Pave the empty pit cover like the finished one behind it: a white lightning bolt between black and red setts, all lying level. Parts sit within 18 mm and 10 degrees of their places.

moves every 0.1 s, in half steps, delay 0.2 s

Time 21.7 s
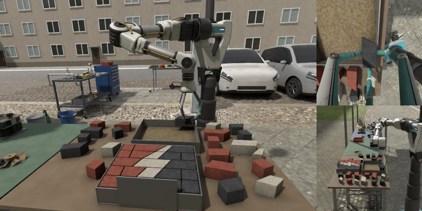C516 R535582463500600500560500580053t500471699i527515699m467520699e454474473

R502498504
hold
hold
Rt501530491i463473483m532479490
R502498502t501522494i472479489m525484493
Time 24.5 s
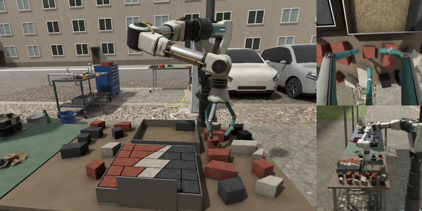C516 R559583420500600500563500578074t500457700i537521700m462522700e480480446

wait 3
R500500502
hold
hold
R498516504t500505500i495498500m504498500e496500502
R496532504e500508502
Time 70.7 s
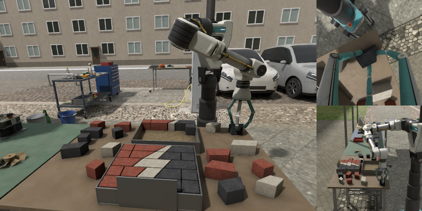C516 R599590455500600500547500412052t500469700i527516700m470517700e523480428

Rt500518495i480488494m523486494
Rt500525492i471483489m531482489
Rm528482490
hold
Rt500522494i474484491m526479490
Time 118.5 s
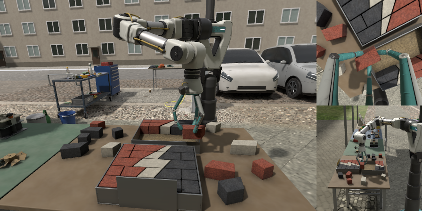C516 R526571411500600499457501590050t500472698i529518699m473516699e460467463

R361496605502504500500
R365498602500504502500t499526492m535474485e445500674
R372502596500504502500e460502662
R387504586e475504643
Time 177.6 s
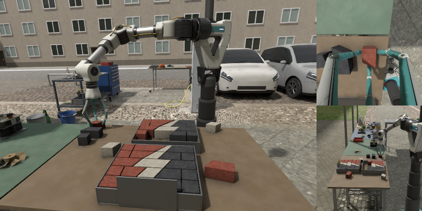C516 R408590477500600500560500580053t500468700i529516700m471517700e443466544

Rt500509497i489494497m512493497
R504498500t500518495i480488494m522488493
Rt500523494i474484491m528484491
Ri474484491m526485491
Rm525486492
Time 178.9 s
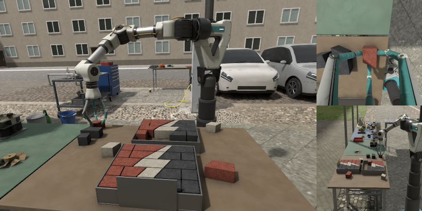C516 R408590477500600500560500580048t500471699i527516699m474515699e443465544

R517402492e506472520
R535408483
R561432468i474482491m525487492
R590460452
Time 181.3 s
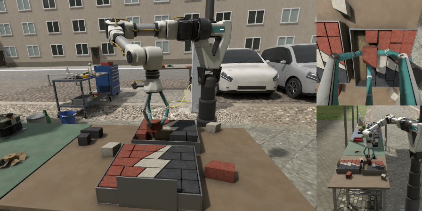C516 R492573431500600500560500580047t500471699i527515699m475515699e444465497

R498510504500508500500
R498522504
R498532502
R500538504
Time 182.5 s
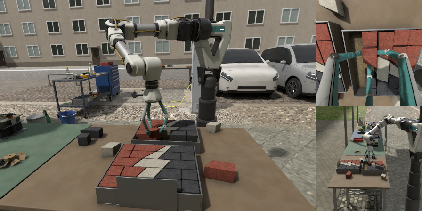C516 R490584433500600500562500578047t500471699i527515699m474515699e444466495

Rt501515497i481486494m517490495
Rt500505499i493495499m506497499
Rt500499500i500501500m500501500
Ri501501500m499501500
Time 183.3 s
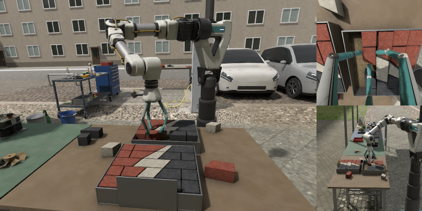C516 R490583433500600500562500578052t500468699i528515699m472516699e444466495

R454474478500496500500t500485500i513508500m486508500
R429482466t500487500m489507500
R404490454500494500500m493504500
R387494444500494500500
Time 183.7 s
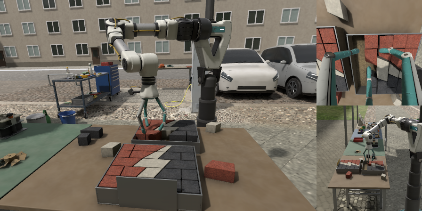C516 R484579430500600500561500579083t500452699i542524699m459524699e443465498

R376500439500492502500
R374504437498492502500
R380512440498492502500
R393518447
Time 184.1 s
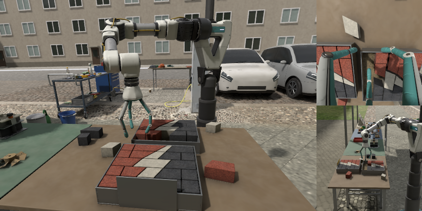C516 R468579422500600501559499581088t500450699i543525699m456525699e443465498

R418518461498496500500
R443514473
R471506487498498502500
hold
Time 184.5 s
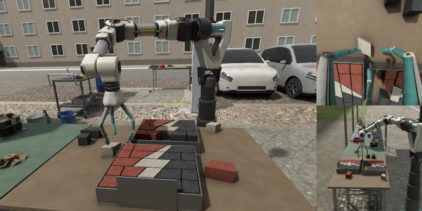C516 R450582413501600500556499583088t500450699i543525699m456525699e445467492

R498498500
hold
hold
hold
R502516504t500505500i495498500m504498500
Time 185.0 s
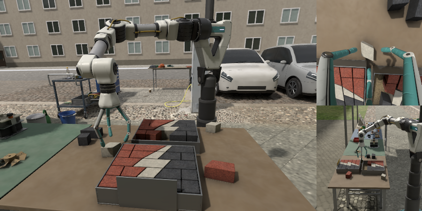C516 R448583412499600500556500583088t500450699i543525699m456525699e445467491

R503532506
R501540506t500505500m504498500
R502534504t500505500i496497500m504498500
R500520504t500505500i496497500m504498500
Rt500505500i496497500m504498500
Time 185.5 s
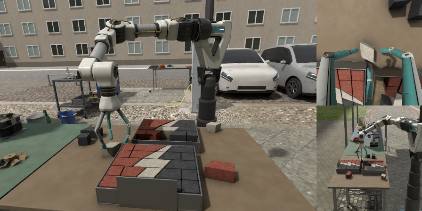C516 R449588412500600500556500583078t500455699i539523699m460523699e446468489

R502500502t500505500i496498500m504497500
Rt500500501i496498500m504497500
Rt500499500i496498500m504497500
R502496504500500498500i496498500m504498500
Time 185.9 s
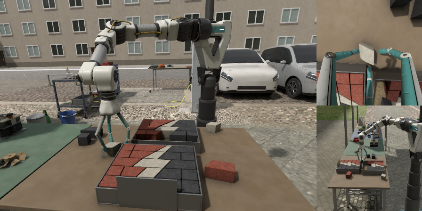C516 R448590412499600500556500583069t500459699i535520699m464521699e446469489

Ri496498500m505498500
Ri496498500m505498500
R502496502500500500500i496498500m504498500
Ri496498500m504497500
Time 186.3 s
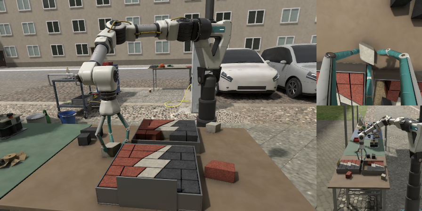C516 R448590412500600500555500583061t500458699i529517699m470517700e446469489

Ri496498500m504497500
Ri496498500m504497500
Ri496498500m505498500
Ri497498500m505498500
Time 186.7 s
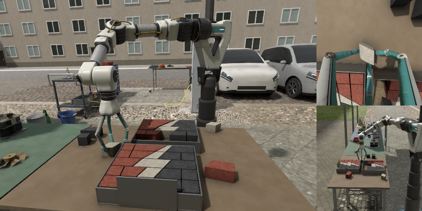C516 R448590412500600500555500583053t500458699i525515699m475514700e446469489

Ri497498500m504498500
R502498504i497498500m500499500
Ri500499500m501499499
Rt500505499i494496498m507496498
Rt500512498i487492496m516492495
Rt500518496i479488492m523487492
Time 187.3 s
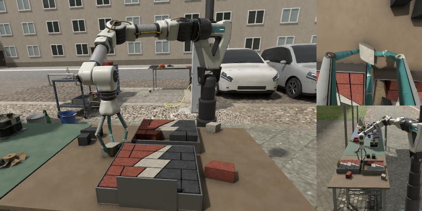C516 R448590412500600500555500583048t500459699i521513699m478512699e446469489

Rt500518497i479487492m522488492
Ri479487492
hold
Ri479486492
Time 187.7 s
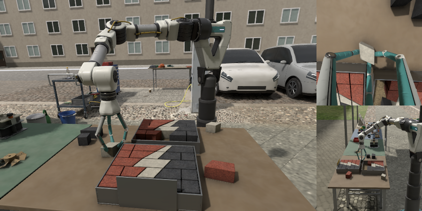C516 R448590412500600500555500583042t500462698i519512699m482510699e446469489

hold
hold
R502494504
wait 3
R502490502i480485492m520490493
R502484502
R502470504
R502456504
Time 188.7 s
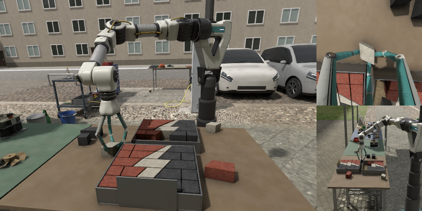C516 R448590412500600500555500583041t500462699i520512699m482510699e446469489

R505430506
R508408505
R527404512
R552418519
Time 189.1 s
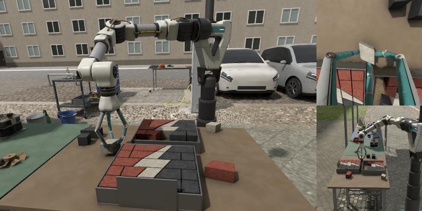C516 R448583413500600500556500583041t500462699i520512699m483510699e445466493

R589446532500502500500i479485492m519491493
R620470544500504500500
R645486551
R660492558500504500500
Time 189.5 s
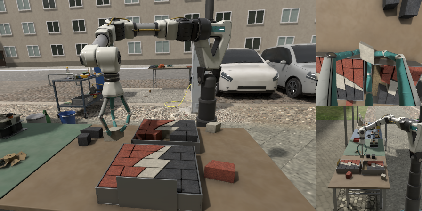C516 R457572415500600500556500583041t500462699i520512699m483510699e443463498

R668496559500504500500
R670498559500506500500
R660502556
R641504552502504500500
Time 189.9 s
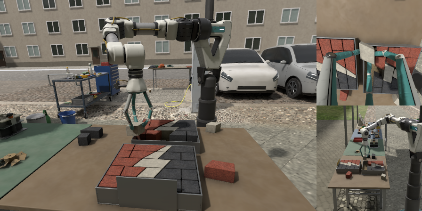C516 R478571423500600499558501582041t500462699i520512699m483510699e444463498

R608504541
R577502527502502498500
R542500518
hold
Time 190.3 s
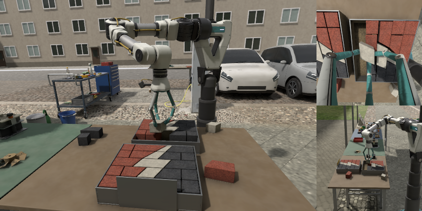C516 R503572431499600500559501580041t500462699i520512699m483510699e446466490

R507498505
hold
hold
hold
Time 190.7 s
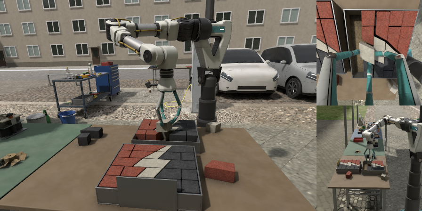C516 R506573432500600500560500580041t500462699i520512699m483510699e446467489

hold
R502502504498504500500t501516497i478484491m518492493
R504510502498508502500
R504522502
R504532502
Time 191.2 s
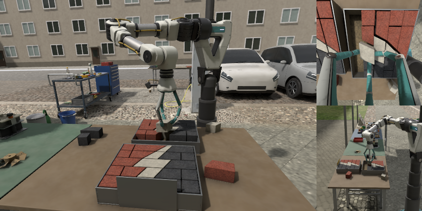C516 R506573432500600500561500580041t500462699i520512699m483510699e446467489

R504538504500502500500
R505538506
R505532510t501516497i479485491m517492494
R507524509
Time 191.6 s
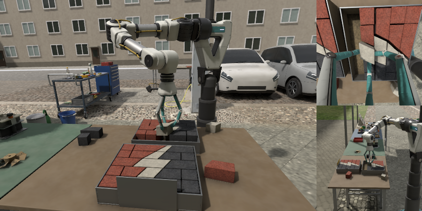C516 R507579432500600500563500578041t500462699i520511699m483510698e447469486

hold
Rt501516497i477485491m516492494
R503500506
Rt501516497i479486492
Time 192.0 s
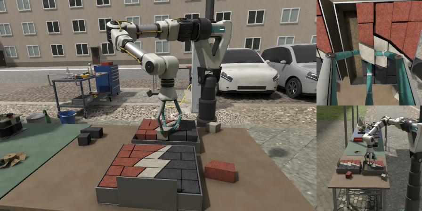C516 R507583433500600500563500578041t500462699i520511699m483510698e448470485

hold
hold
R502500504t501508499i489493497m508496498
Rt500499500i500500501m500500501
Ri501500500m499501500
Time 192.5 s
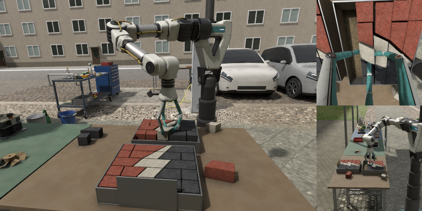C516 R507583433500600500563500578042t500462699i520511699m483510699e448470485

R502498504t500499499i502501500m499501499
R502492504t500499500i503502500m498502499
R502484500t500497500
R509474489t500492501i512508501m489507501
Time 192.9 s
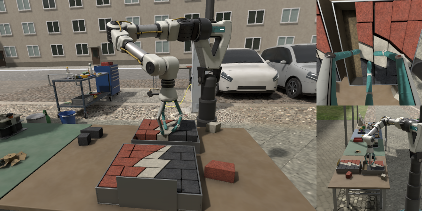C516 R508583434500600500563500578045t500460698i521511699m481511698e448470485

R520470474t500487501i518511501m480512501
R541474446500504500500t500485501i519512501m478513501
R561482416500508500500t500491500
R582490384500510500500t500498500i506503500m493504500
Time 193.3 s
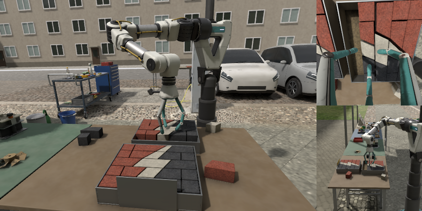C516 R510579430500600500563500578082t500446700i539522700m463522699e449470483

R596494365500512500500t500502500e578548381
R606496354498514500500t500504500
R609496350498514500500t500504500m499500500
R609498350498514500500t500504500
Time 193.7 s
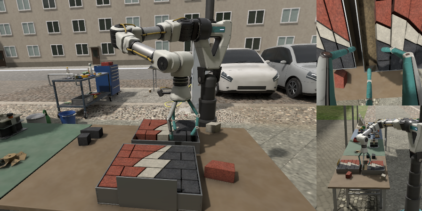C516 R521579413500600501567499574092t500444700i544525700m456526699e456476471

R609504350498514500500
R602514362498512500500
R592520377498512500500
R570520405
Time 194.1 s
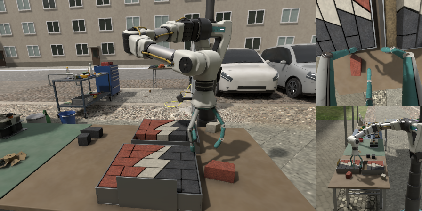C516 R540580386500600501573499568090t500449700i544525700m456525699e480485447

R548516435496506500500
R527510465
hold
hold
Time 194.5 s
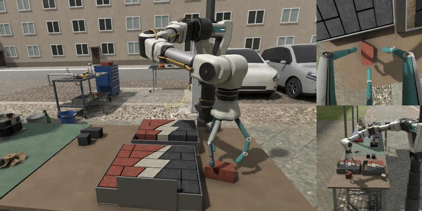C516 R549583373500600501576499565090t500449700i544525700m456525699e492488440

hold
hold
R500496502
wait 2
R500496502
hold
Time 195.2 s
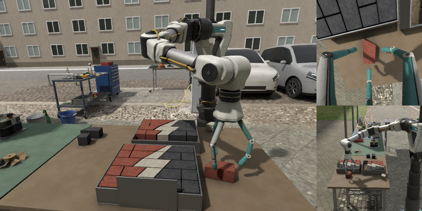C516 R550583372500600500576500565090t500449700i544525700m456525699e494488439

hold
R498516504t500505500i496498500m504498500
R498532504
R498542504t500505500i496498500m504498500
R502534504t500505500i496498500m504498500
R502522504t500505500i496498500m504497500
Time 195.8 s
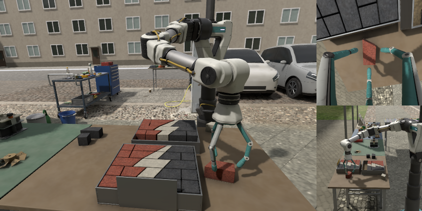C516 R549586372500600500576500565082t500453700i541524700m459524699e494489439

Rt500505500i495497500m504497500
R500502502500500500500t500505500i495497500m504497500
R500498502t500505500i495497500m504498500
Rt500505500i495497500m500501500
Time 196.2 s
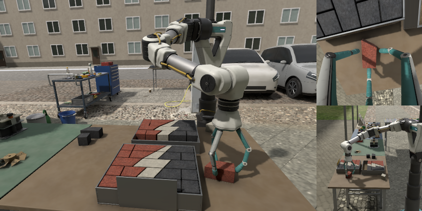C516 R550590372500600500576500565072t500459700i536521700m463521700e495491439

Rt500505500i495497500m499501500
Rt500505500i495497500
Rt500505500i495497500
Rt500506500i495497500
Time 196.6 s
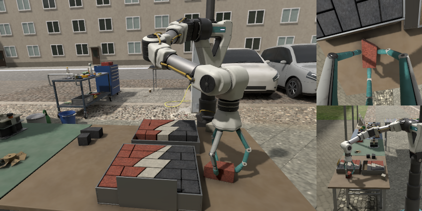C516 R549590372500600500576500565062t500466700i530517700m463522700e495492439

Rt500506500i499500500
Rt500510497i486492496m513492498
Rt500520493i473483490m527484493
Rt500529490i462476484m539478488
Rm537480489
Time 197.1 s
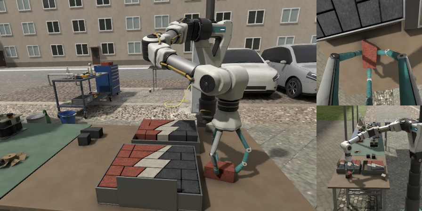C516 R549590372500600500576500565056t500470699i527517700m464521699e495492439

hold
Ri464476485m535481489
hold
hold
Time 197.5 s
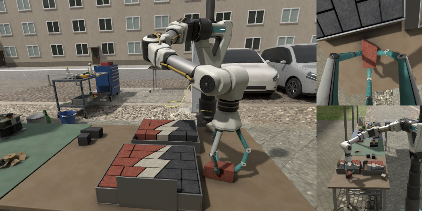C516 R549590372500600500576500565053t500471698i526516699m466520699e495492439

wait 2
R504494504
Ri465475485
hold
R502494504
hold
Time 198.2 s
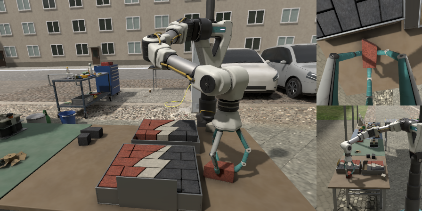C516 R550590372500600500576500565053t500471698i527516699m467520699e495492439

hold
R500490504
R500484504
R502470504
R502454502i464474484
R500428504500498500500e488468497
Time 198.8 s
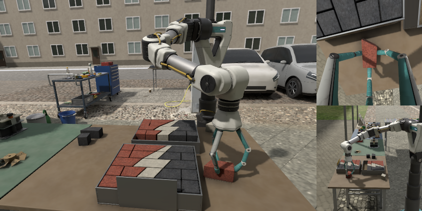C516 R550590372500600500576500565053t500471698i527516699m467520699e495491439

R497406506500494500500e480454498
R487402513500480500500e470456505
R472416525500462502500e459464514
R451444538500434502500e442474529
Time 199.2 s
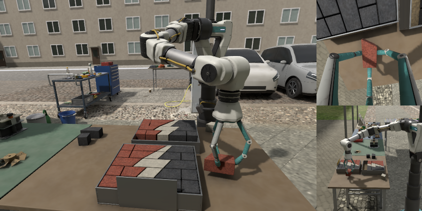C516 R549579372500600500575500567053t500471698i527515699m468520699e492485439

R432470550500410502500e431482540
R419484559500390500500e418480553
R409492566502378500500
R406494571502372500500
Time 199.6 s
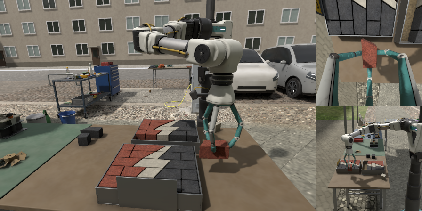C516 R543571377500600500553501585053t500471698i527515699m468520699e485482443

R406494573502370500500m532480490
R406494573500368500500
R406494571500368500500
R404494571500368502500
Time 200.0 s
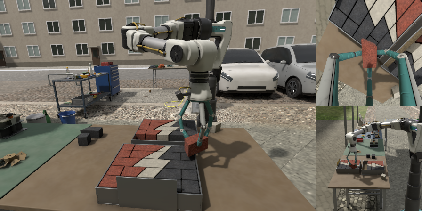C516 R527571388500600500479500598053t500471698i527515699m467520699e468478456

R404494571500368502500
R404494571500368502500
R406494571500370500500
R406494571502370500500
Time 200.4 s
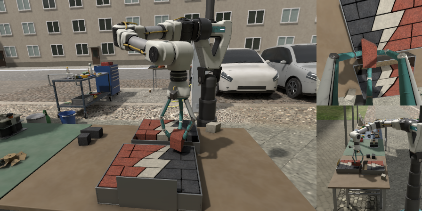C516 R511571399500600500420500560053t500471699i527515699m467520699e457474469

R406494571502368500500
R406494571500368500500t501528491i464473484m531481490
R406496571500370500500
R411500566500378500500
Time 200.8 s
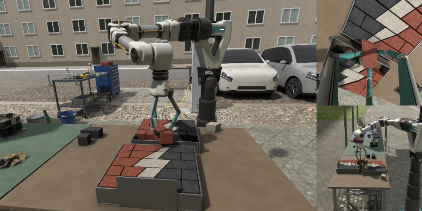C516 R496571410500600500400500493053t500471699i527515699m467520699e449469483

R423502559500392500500
R440502545500416500500
R459502532500440500500
R478498520500464500500t501528492m530481491
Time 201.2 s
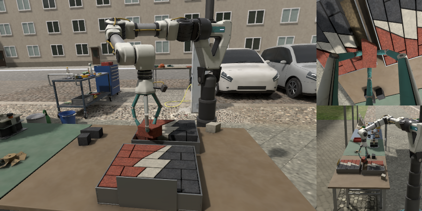C516 R482572419500600500425500434053t500471698i527515699m467520699e444464494

hold
hold
hold
hold
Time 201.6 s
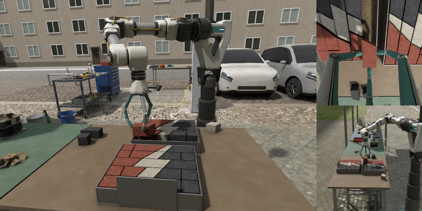C516 R478573422500600500440500420053t500471699i527515699m467520699e444463497

hold
R504502502500502500500t501528491m529481491
R508510501500504500500
R508522501
R506530501
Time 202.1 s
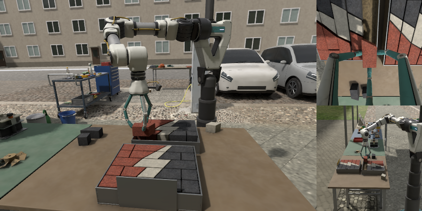C516 R478574423500600500439500420053t500471698i527515699m467520699e444463496

R502536502
R500536504
R498528504
R497520506t501528491m528482491
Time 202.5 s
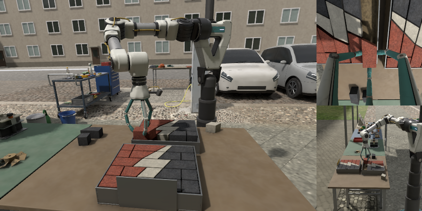C516 R478580422500600500439500421053t500471698i527515699m467520699e445465494

R499510506t501528491i463473483
R500502504t501528491
Rt501528492
Rt501527492i464473483m527482492
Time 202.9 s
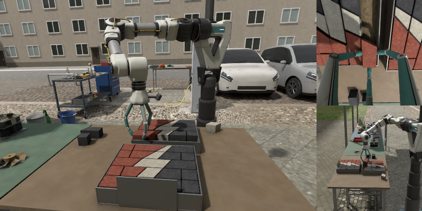C516 R477583423500600500439500421053t500471698i527515699m467519699e445465493

Rt501527492
Rt501527492i463473483
Rt501527492
Rt501527492i464473483m527483492
R504496502t501527492
Rt501527492
Rt501527492
Rt501527492
Rt501527492
Rt501527492i464472483
Rt501527492m526484492
